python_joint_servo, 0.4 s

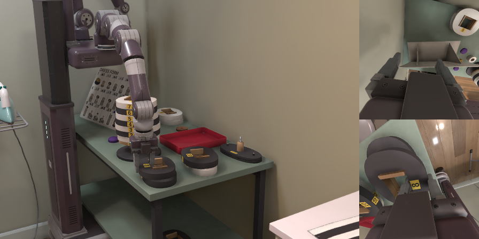R joints 99 93 0 57 1 36 5, -9 -644 763, 3 10 -99, -97 25 0, 44. L joints 10 -16 51 114 -1 31 -10, 300 231 1080, -1 1 -100, 0 -100 -1, 94. Torso joints 833. Base. Camera -610 -1939 1366, 48 83 -28, 86 -51 -1
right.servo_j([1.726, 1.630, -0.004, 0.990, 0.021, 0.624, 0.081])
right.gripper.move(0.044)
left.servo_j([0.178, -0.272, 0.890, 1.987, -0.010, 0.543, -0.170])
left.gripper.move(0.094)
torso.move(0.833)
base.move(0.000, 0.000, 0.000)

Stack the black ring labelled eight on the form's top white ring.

right.servo_j([1.726, 1.358, 0.056, 1.245, 0.017, 0.577, 0.056])
right.gripper.move(0.034)
left.servo_j([0.180, -0.271, 0.890, 1.987, -0.009, 0.542, -0.172])
